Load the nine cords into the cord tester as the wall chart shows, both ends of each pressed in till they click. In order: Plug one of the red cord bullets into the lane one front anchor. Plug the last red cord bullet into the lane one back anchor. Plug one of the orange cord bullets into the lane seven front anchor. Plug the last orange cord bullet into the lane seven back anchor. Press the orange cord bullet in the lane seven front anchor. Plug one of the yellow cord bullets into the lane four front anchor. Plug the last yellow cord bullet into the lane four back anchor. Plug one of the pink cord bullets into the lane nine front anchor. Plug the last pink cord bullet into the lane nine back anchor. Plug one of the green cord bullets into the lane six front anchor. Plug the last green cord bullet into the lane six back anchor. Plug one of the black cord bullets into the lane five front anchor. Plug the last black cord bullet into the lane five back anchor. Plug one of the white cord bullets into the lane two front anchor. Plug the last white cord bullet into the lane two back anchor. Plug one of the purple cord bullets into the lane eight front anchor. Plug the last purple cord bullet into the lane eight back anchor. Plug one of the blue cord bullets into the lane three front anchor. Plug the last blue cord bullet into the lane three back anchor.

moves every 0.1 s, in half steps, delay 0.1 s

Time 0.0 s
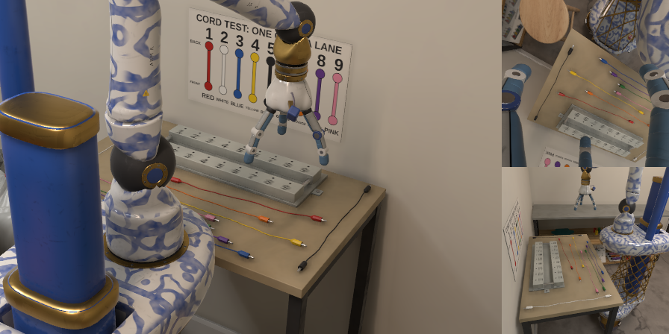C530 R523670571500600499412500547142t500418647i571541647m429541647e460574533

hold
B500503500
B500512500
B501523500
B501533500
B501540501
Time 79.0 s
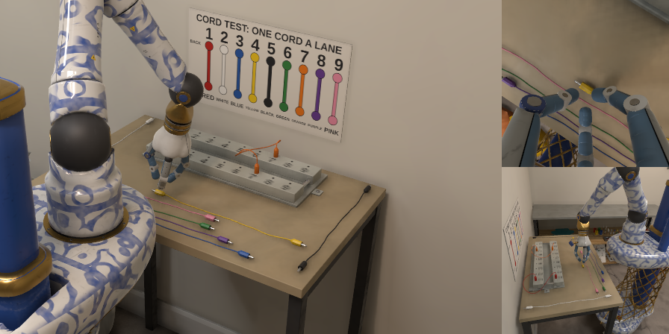C530 R458725629478597513583526451020t500482646i516509646m484509646e424599610

R500524500
R500518500500500500500e501518518
R500512500e498514512
R498506502
R494502502500500502500
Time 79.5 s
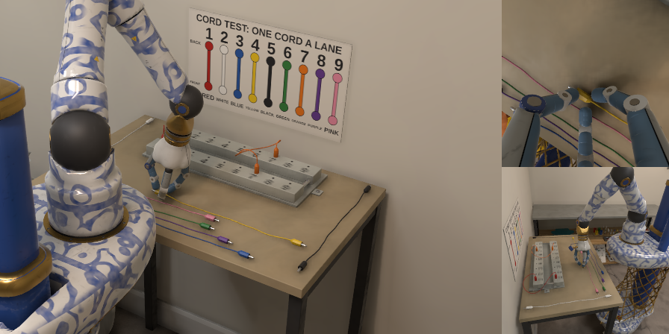C530 R458731629478597513583526451020t500482646i516509646m484509646e425604615

R494504504506500514500
R496508504515500525500t500502501i499500501m501499501
R498508502519500531500t500499501i497499501m503498501
R496506502519500531500t500499500i497499501
R496506502513500520500i497499501m503499501
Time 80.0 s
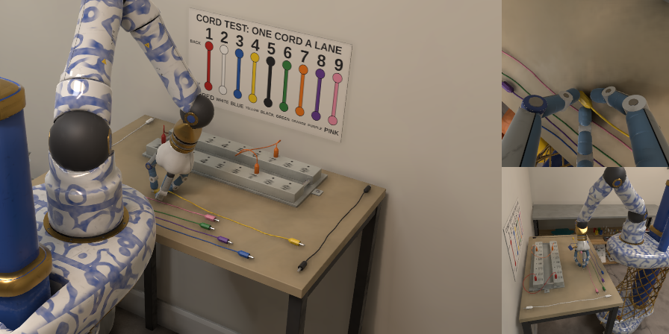C530 R457732630463591521578542454016t500483647i514507646m486507646e435607616

R496504502t500505498i498500499m502500499
R494504502t500507498i497500498m504500498
R496502502
R498494500t500503499
R498484500
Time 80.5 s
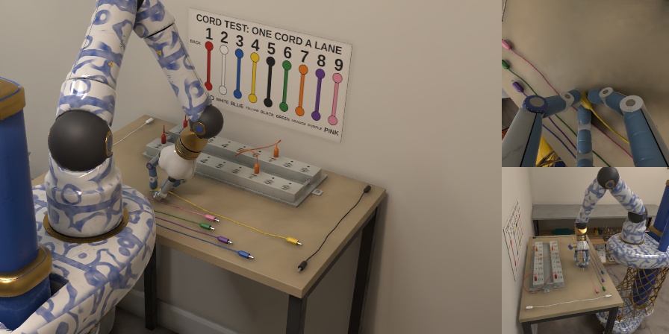C530 R456732630456586526574551457011t500486646i512506645m488506645e441609617

R500474500i496498498
R500468500
R500462500e485474481
R500460500i496499498e483474479
R500474498
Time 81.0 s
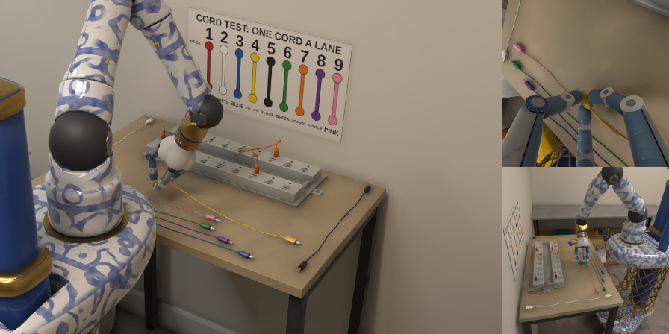C530 R455725630456586526574551457011t500487645i512506645m488506645e439603613

hold
Ri496499499
R500500502m504499498
R500496502t500503499i494498498m506497497
R502482504498498498500t500509496i486493492m514493492
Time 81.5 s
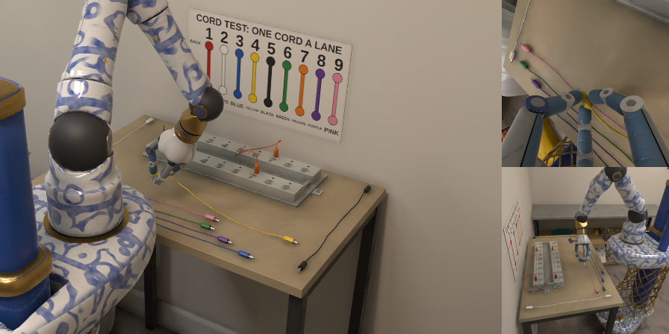C530 R455722630456586526574551457011t500487645i512506645m488506645e437601611

R508466508496492494500t500515492i479489486m521489486
R521458525489482482500t500515492i478489485m522489485
R534460547485470471500t500514492i478490485m522489485
R542470561483460459500t500514492i477490484m523489484e436508508
R546480562484456453500e431522518
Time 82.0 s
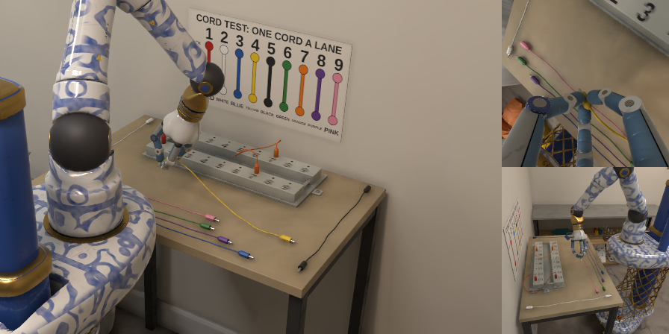C530 R460714635464592514585539464007t500490644i511505645m489505645e430596607

R544486562488454448500
R542488561492454446500
R542488559496454444500
R540490557500454446500
R540496555504458452500
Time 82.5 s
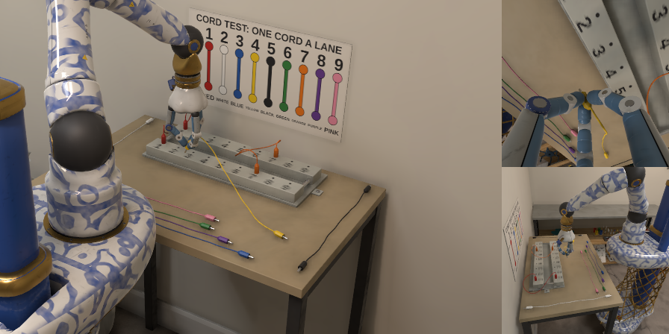C530 R473710651508600498600492502007t500490644i511505644m489505645e413603611

R540506551508462456500i476491484m524490484
R529526537509470464500
R517540519507478474500
R506540508504488486500
R502530500502494494500
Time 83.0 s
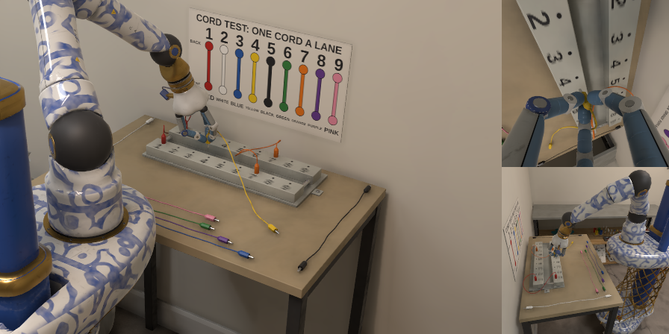C530 R483713663540591511586458530007t500490644i510506645m489505645e405610614

R500518498502498498500
hold
Rm524491484
hold
hold
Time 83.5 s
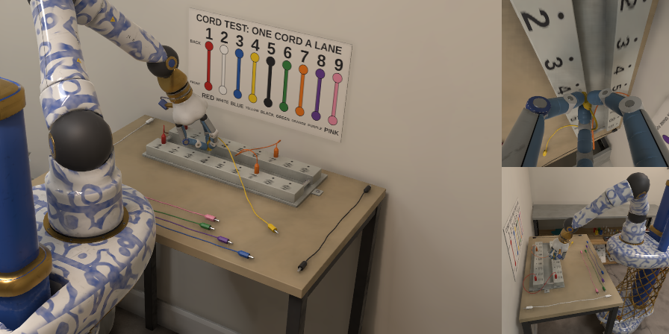C530 R483717663543590513584456532007t500490644i510506645m489505645e406611616

hold
R500506500
R500510500500500502500i476491483m525491483
R500510500
R500508500
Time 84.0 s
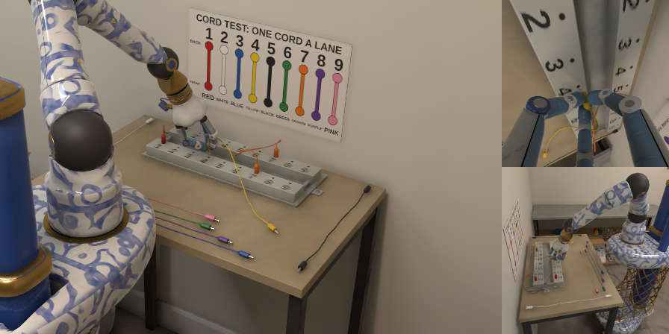C530 R483719663542590513584456532006t500490644i510506645m489505645e406611616

R500510500
R500510500
R500506500
R500504500
hold
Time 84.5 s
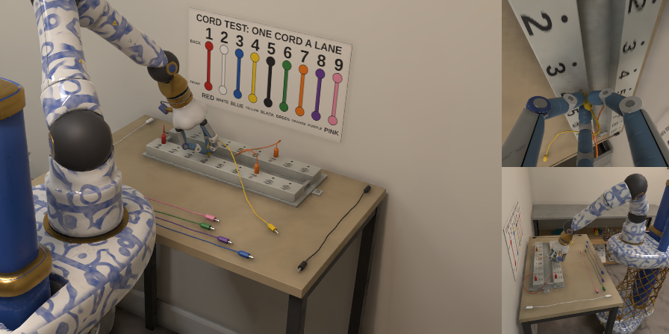C530 R483721663542590513584456532006t500490644i510506644m489506645e407612617

hold
R502510500
R502518500
R500522500t500512493i475491483m525491483
R500522500t500511494i476492485m524491484
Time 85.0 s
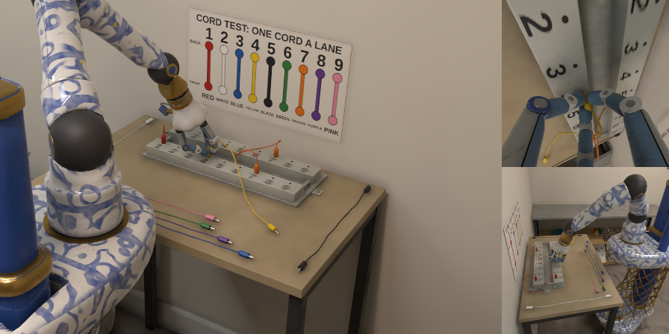C530 R483722663542590513584456532006t500491644i511507644m490507645e407613617

R500522500
hold
Rt500512493i479486485m521486485
hold
R502510500t500509494i484489489m517489489
